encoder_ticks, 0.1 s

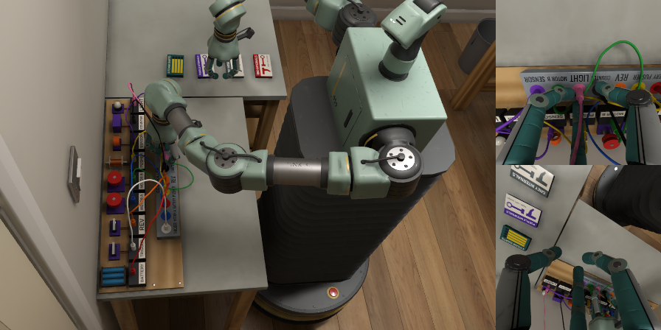R joints 90 60 -89 131 -126 111 125, 372 -267 181, 0 0 -100, 0 100 0, 30, tips 0 -37 147, 14 8 147, -14 8 147. L joints 78 -5 -91 60 -135 104 153, 541 -75 62, 1 5 -100, -50 86 4, 29, tips 0 38 147, 13 -8 146, -13 -8 146. Torso joints 388. Base. Camera 534 718 1297, -16 -51 -85, -99 10 12
3075,2729,1039,3541,620,3315,3470,30,0,-37,147,14,8,147,-14,8,147,2935,1988,1008,2725,514,3230,3793,29,0,38,147,13,-8,146,-13,-8,146,388,0,0,2048

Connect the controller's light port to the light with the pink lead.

3075,2729,1039,3540,619,3315,3470,30,0,-37,147,14,7,146,-14,8,147,2939,1993,1009,2736,516,3235,3795,30,0,38,146,14,-8,146,-13,-8,146,388,0,0,2048
